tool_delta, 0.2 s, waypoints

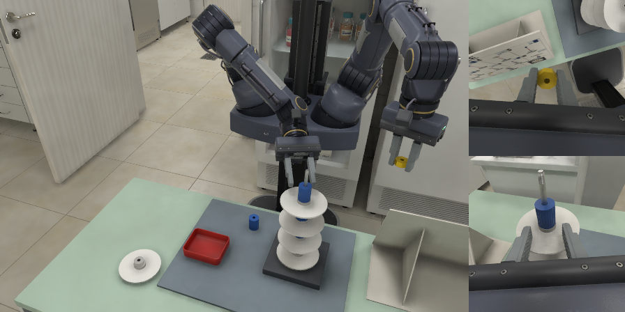R 155 574 727, 2 38 -93, -100 0 -2, 43. L 348 468 653, 0 100 0, -72 0 69, 25. Base. Camera 824, -1 56 83, 100 2 0

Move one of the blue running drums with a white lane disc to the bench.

R504500525500500498500 L500500500500500500475 B500500500
